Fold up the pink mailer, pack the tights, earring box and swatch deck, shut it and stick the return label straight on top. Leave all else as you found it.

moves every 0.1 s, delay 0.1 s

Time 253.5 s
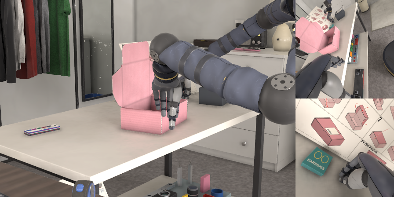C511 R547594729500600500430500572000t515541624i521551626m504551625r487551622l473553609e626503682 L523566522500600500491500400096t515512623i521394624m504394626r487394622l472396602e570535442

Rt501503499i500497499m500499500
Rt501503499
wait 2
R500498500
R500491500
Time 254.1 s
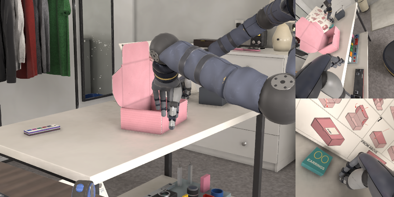C511 R547594729500600500430500572000t515542624i522551626m504550625r487551622l473553609e626503682 L523566522500600500491500400096t515512623i521394624m504394626r487394622l472396602e570535442

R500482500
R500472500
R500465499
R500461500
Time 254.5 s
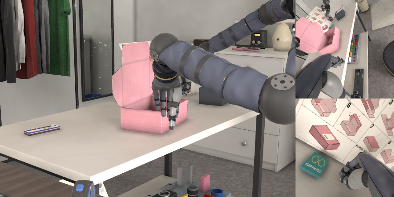C511 R547585729500600500430500572000t515542624i522551626m504550625r487551622l473553609e628498683 L523566522500600500491500400096t515512623i521394624m504394626r487394622l472396602e570535442

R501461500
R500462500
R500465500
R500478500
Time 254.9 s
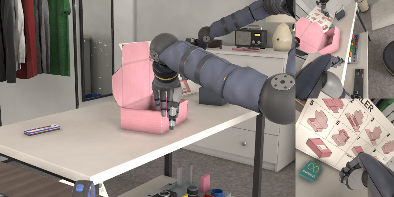C511 R547570729500600501430499572000t515542624i522551626m504550625r487551622l473553609e632489683 L523566522500600500491500400096t515512623i521394624m504394626r487394622l472396602e570535442

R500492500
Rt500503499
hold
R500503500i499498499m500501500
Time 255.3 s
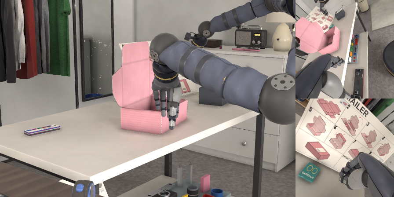C511 R547565729500600500430500572000t515541624i522551626m504550625r487551622l473553609e634486683 L523566522500600500491500400096t515512623i521394624m504394626r487394622l472396602e570535442

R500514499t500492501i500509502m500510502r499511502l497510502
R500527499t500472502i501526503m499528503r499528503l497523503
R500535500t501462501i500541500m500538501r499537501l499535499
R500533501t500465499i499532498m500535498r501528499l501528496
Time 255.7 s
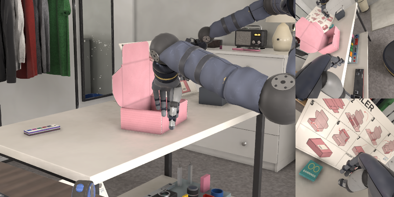C511 R547571728500600500430500572013t515533625i522561628m504561627r486563624l470564612e632489683 L523566522500600500491500400096t515512623i521394624m504394626r487394622l472396602e570535442

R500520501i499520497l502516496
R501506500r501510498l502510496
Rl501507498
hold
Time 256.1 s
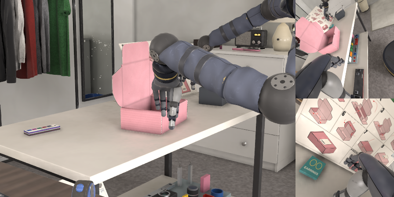C511 R548580729500600500430500572082t515498625i521595626m504596625r487593623l472594607e630494683 L523566522500600500491500400096t515512623i521394624m504394626r487394622l472396602e570535442

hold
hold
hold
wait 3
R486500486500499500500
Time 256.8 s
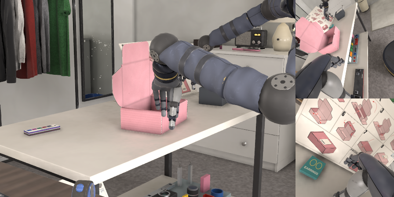C511 R548580729500600500430500572083t515498624i521595626m504596625r487596622l472595607e630494683 L523566522500600500491500400096t515512623i521394624m504394626r487394622l472396602e570535442

R472500472500498500500
R466500466500497500500
R469499469
R481500481500499500500
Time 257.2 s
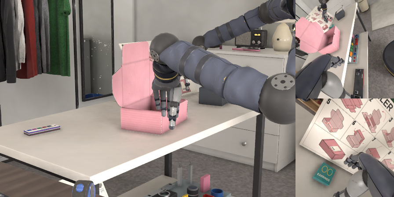C511 R538580719500600500429500570083t515498624i521595626m504596625r487596622l472595607e627498683 L523566522500600500491500400096t515512623i521394624m504394626r487394622l472396602e570535442

hold
R500500500
hold
hold
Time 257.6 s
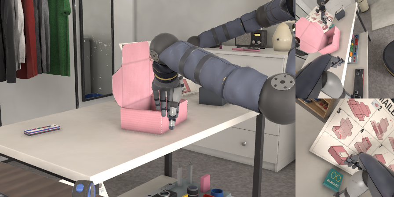C511 R533580714500600500428500569083t515498624i521595626m504596625r487596622l472595607e624501682 L523566522500600500491500400096t515512623i521394624m504394626r487394622l472396602e570535442

hold
R500511499t500501500r500496500l500498501
R501523499500501500500t500506501i500498500m500498500r500494500l500497501
R501526500t500503500m500497500r500498500
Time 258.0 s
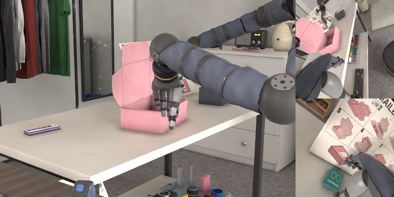C511 R533581714500600500428500569083t515498624i521595626m504596625r487596622l472595607e624502682 L523566522500600500491500400096t515512623i521394624m504394626r487394622l472396602e570535442

R500522501500501500500t500504500i500496500m500495500r500496500l500497501
R500520500i500496500m500495500
R501518499t500503500i500496500m500495500e494507498
R500510499t500501500i500501500m500499500
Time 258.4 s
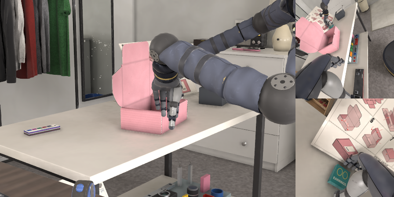C511 R533591714500600500429500570075t515502625i521592626m504592625r487591622l472591608e622508681 L523566522500600500491500400096t515512623i521394624m504394626r487394622l472396602e570535442

R499502500t500506500i500498500m500499500
Rt500502500m500499500
R501500500t500502500i500498500r500495500l500496500
Rt501508500i500495500m500496500r500494500l500495500
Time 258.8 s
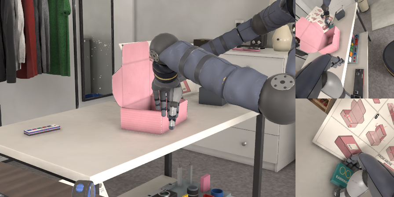C511 R533594714500600500429500570067t515507625i521589626m504589625r487589622l472590609e620509681 L523566522500600500491500400096t515512623i521394624m504394626r487394622l472396602e570535442

Rt500503500i500496500m500495500l500494500
Rt500503500i500496500m500495500r500495500l500494500
Rt500503500i500496500m500495500r500495500l500494500
Ri500496500m500495500r500495500l500494500
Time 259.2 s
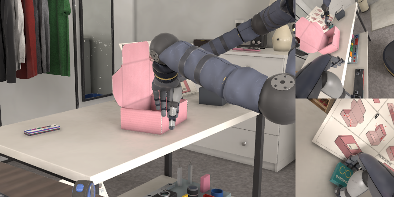C511 R533595714500600500429500570059t515511625i521585626m504585625r488583622l472584609e621509681 L523566522500600500491500400096t515512623i521394624m504394626r487394622l472396602e570535442

Rt500503500i500495500m500495500r500495500l500494500
Rt500499500i500495500m500495500r500500499l500494500
Ri500495500m500501500l500494500
Rt500504500i500499500m500500499r500499500l500501500
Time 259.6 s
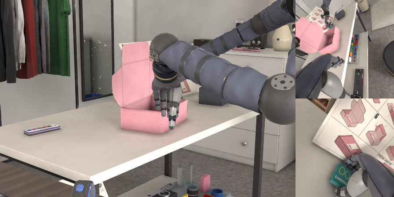C511 R533595714500600500429500570053t515512625i521580626m504579625r487578622l472575609e621508681 L523566522500600500491500400096t515512623i521394624m504394626r487394622l472396602e570535442

Rt500513498i500497499m500498499r500499500
Rt501519497i500494499m500495499r500498500
Ri500491499r500497500
Rt500517498i500489499m500493500l500499500
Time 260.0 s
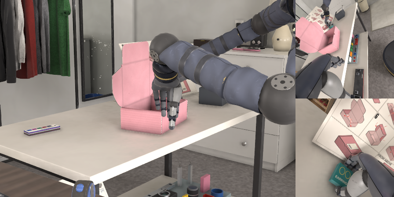C511 R534595714500600500429500570050t516514624i521580625m504579625r487579622l472576609e621508681 L523566522500600500491500400096t515512623i521394624m504394626r487394622l472396602e570535442

Rm500493499
hold
Rr500497499
hold
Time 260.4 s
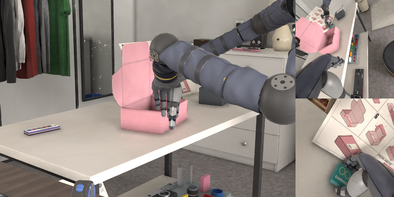C511 R533595714500600500429500570049t516514624i521578625m504578625r487578622l472575609e621508681 L523566522500600500491500400096t515512623i521394624m504394626r487394622l472396602e570535442

hold
hold
R500498500
R500491500
R500481500
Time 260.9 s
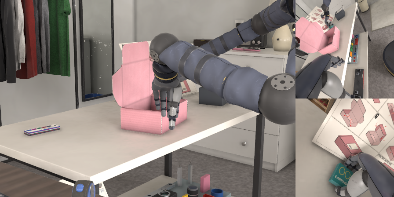C511 R534594714500600500429500570049t516513624i521578625m504578625r487577621l472575609e621508681 L523566522500600500491500400096t515512623i521394624m504394626r487394622l472396602e570535442

R500471500
R500464500
R500461500
R500461500
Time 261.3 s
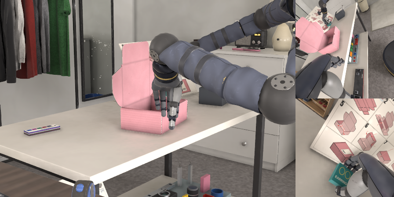C511 R533583714500600500429500570049t516513624i521578625m504578625r487577621l472575609e624502682 L523566522500600500491500400096t515512623i521394624m504394626r487394622l472396602e570535442

R500462500
R500464500
R500478500
R500492499
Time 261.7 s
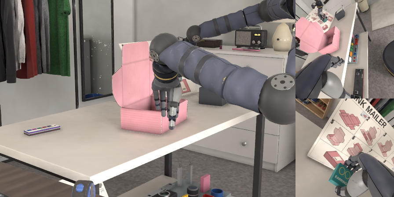C511 R533567714500600500429500570049t516513624i521578625m504578625r487577621l472575609e627495683 L523566522500600500491500400096t515512623i521394624m504394626r487394622l472396602e570535442

hold
hold
hold
R500500500
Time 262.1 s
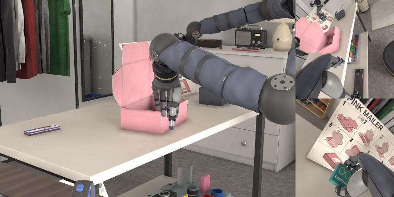C511 R533565714500600500429500570049t516513624i521578625m504578625r487577621l472575609e628494683 L523566522500600500491500400096t515512623i521394624m504394626r487394622l472396602e570535442

R501499492500496500500
R504498479500489500500
R506497469500483500500
R507495465500481500500
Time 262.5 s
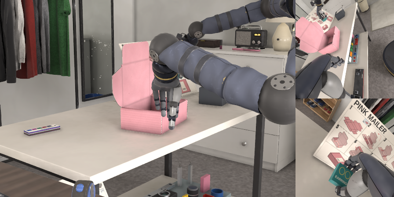C511 R535565708500600500422500562049t516513624i521578625m504578625r487577621l472575609e629492683 L523566522500600500491500400096t515512623i521394624m504394626r487394622l472396602e570535442

R507495465500482500500
R506497466499482500500
R506497466499482500500
R506497466499482500500
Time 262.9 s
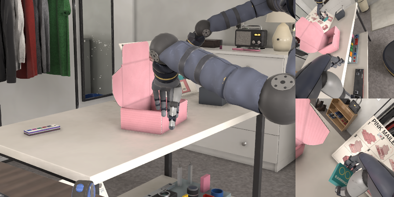C511 R537563695500600500409500541049t516513624i521578625m504578625r487577621l472575609e634486683 L523566522500600500491500400096t515512623i521394624m504394626r487394622l472396602e570535442

R506496466500482500500
R505496466500481500500
R503497466500481500500
R500497466499482500500t499518497m501494499r501498500
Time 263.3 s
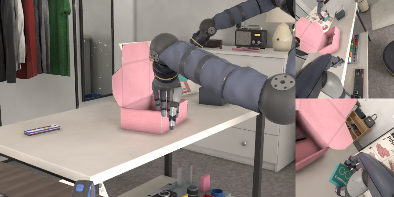C511 R540561678500600501401500511049t516513624i521578625m504578625r487577621l472575609e637481683 L523566522500600500491500400096t515512623i521394624m504394626r487394622l472396602e570535442

R498497467499482500500
R496498467499482499500
R494498467500482500500
R491497467500482500500
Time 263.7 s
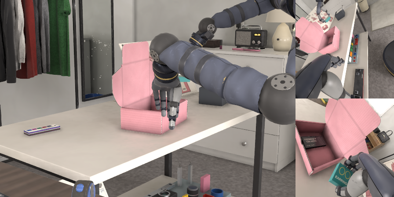C511 R539561666500600500401500487049t515514624i521578625m504578625r488578622l472575609e636483683 L523566522500600500491500400096t515512623i521394624m504394626r487394622l472396602e570535442

R489497467500482500500
R487498467499482500500
R485499468499481500500
R482498468500481500500
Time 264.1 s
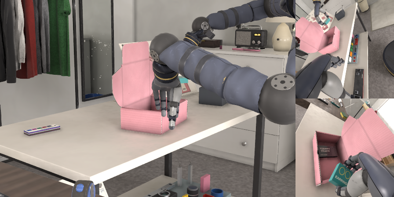C511 R534560650500600500409500458049t515514624i521578625m504578625r488578622l472575609e630491684 L523566522500600500491500400096t515512623i521394624m504394626r487394622l472396602e570535442

R480498468500482500500e471529495
R480499468500482500500e469526493
R480499468500482500500t501518498i499491499
R480499468500482500500
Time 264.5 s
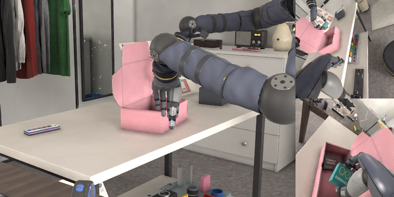C511 R525559636500600500425500434049t515514624i521578625m504578625r488578622l472575609e618504681 L523566522500600500491500400096t515512623i521394624m504394626r487394622l472396602e570535442

R479498469500482500500
R479498469500482500500
R481503470500484500500
R484513474500486501500
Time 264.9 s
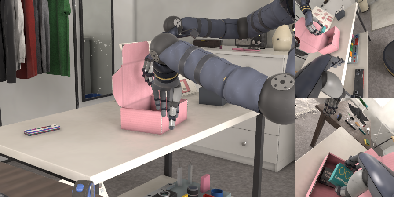C511 R516558622500600500445500416049t516514625i521578626m504578625r488578622l472575609e602514675 L523566522500600500491500400096t515512623i521394624m504394626r487394622l472396602e570535442

R489515482500490501500
R495508492500495500500
hold
hold
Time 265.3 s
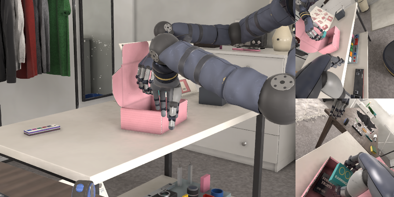C511 R512563616500600500456500410049t516514625i521578626m504578625r488578622l472575609e593519669 L523566522500600500491500400096t515512623i521394624m504394626r487394622l472396602e570535442

R501500500
hold
R499502501
R492511504
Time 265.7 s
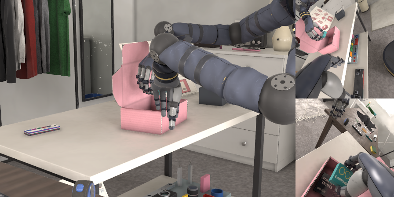C511 R512563616500600500456500410049t516514625i521578626m504578625r488578622l472575609e593519669 L523566522500600500491500400096t515512623i521394624m504394626r487394622l472396602e570535442

R487522507
R489532506
R495537503
R499539501e499512493
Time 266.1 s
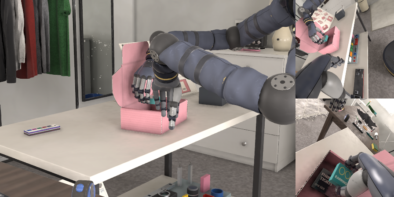C511 R508574618500600500456500410049t516514625i521578626m504578625r488578622l472575609e591523666 L523566522500600500491500400096t515512623i521394624m504394626r487394622l472396602e570535442

R500536500e499511493
R500528500e500510494
R500519499t501514498i500493499m500495499r500498500e500507496
R501510500t500505500i500498500m500498500r500499500
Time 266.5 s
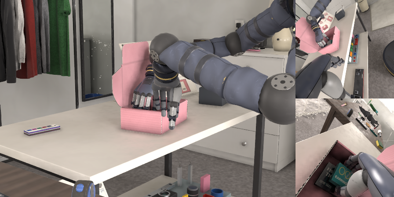C511 R508587618500600500456500410049t516514625i521578626m504578625r488578622l472575609e590528663 L523566522500600500491500400096t515512623i521394624m504394626r487394622l472396602e570535442

Rt500499500i500501500m500501500r500501500l500501500
Rt499498500i500502500m500502500r500503500l500503500
Rt500497500i500503500m500504500r500504500l500504500
Rt500496500i500504500m500504500r500505500l500505500
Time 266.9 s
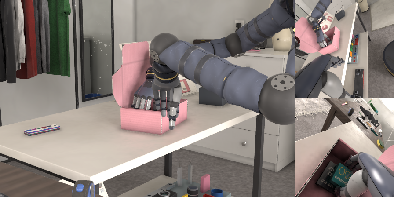C511 R508590618500600500456500410053t516511625i521580626m504579625r488579622l472576609e590529662 L523566522500600500491500400096t515512623i521394624m504394626r487394622l472396602e570536442

Rt500494500i500507500m500509500r500508500l500513500
Rm500509500l500511500
Rt499498500m500508500
Rm500505500
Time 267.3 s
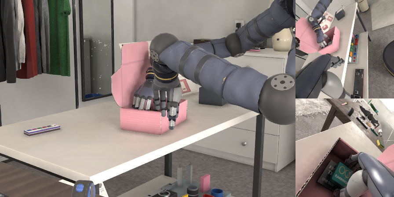C511 R508589618500600500456500410067t516506625i521587626m504589625r488587622l472590609e591528662 L523566522500600500491500400096t515512623i521394624m504394626r487394622l472396602e570536442

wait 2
Rm500500499
Rm500499500
Rm500498500
Rm500498500
Rm500498500
Rm500498500
hold
R500497500 L503500501
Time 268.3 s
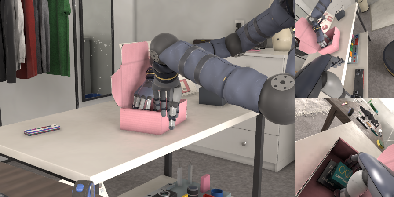C511 R508589618500600500456500410067t515506625i521588626m504588625r488588622l472590609e590528662 L523566522500600500491500400096t515512623i521394624m504394626r487394622l472396602e570536442

R500486500 L519500503
R500473500 L537500506
R502460500 L546500507
R504452498 L543499507
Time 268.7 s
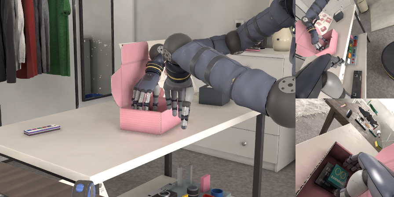C511 R508581618500600500456500410067t515506625i521588626m504588625r488588622l472590609e591526664 L533566524500600500491500400096t515512623i521394624m504394626r487394622l472396602e573536440

R509450496 L526499505
R516454492 L509500502
R526472485
R535490480
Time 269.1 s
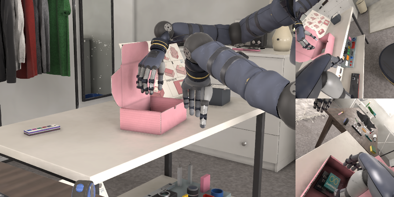C511 R513561615499600500456500410067t515506625i521588626m504588625r488588622l472590609e593519669 L543566525500600500491500400096t515512623i521394624m504394626r487394622l472396602e577537437

R540500478e522493512
R538501479e520492511
R524500486
hold
